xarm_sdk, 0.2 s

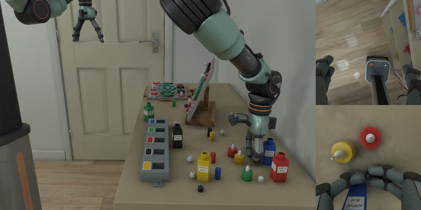R 253 -616 0, 0 0 -100, 97 23 0, 6, tips 0 -14 130, 12 8 131, -12 9 131. L 579 187 287, 0 0 -100, 0 -100 0, 126, tips 0 75 145, 12 -74 147, -12 -74 147. Base. Camera -510 -636 420, 87 37 -33, 39 -92 0
right.set_servo_cartesian([253.3, -615.9, 0.4, 179.7, 0.1, 103.0])
right.set_gripper_position(38)
right.move_thumb(0.0, -14.0, 129.7)
right.move_index(11.5, 8.0, 130.9)
right.move_middle(-11.5, 9.5, 130.9)
left.set_servo_cartesian([578.5, 187.2, 286.6, -179.9, 0.1, 0.0])
left.set_gripper_position(850)
left.move_thumb(0.0, 75.1, 145.4)
left.move_index(11.5, -74.1, 146.5)
left.move_middle(-11.5, -74.1, 146.5)
base.move(0.0, 0.0, 0.0)

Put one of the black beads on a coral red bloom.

right.set_servo_cartesian([253.3, -616.0, 0.0, 179.8, 0.1, 103.0])
right.set_gripper_position(6)
right.move_thumb(0.0, -10.0, 127.7)
right.move_index(11.5, 7.6, 129.0)
right.move_middle(-11.5, 7.4, 129.1)
left.set_servo_cartesian([578.8, 187.0, 286.5, -179.9, 0.1, 0.0])
base.move(0.1, 0.0, 0.0)
